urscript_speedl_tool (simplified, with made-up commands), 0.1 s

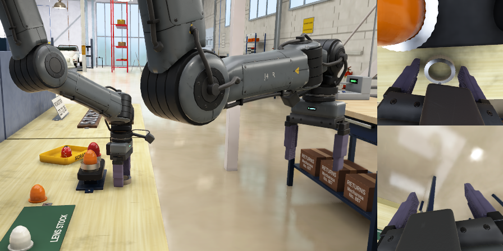R 264 209 738, 0 100 0, 71 0 -70, 94. L -202 394 1114, 0 100 0, 8 0 100, 77. Base. Camera 407, 0 19 98, 100 -2 0

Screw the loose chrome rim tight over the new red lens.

right: speedl(in_tool([0.000, 0.000, 0.000, 0.00, 0.00, 0.00]), a=5)
right: rq_move(0)
left: speedl(in_tool([0.000, 0.000, 0.000, 0.00, 0.00, 0.00]), a=5)
left: rq_move(127)
set_base([0.000, 0.000, 0.00])
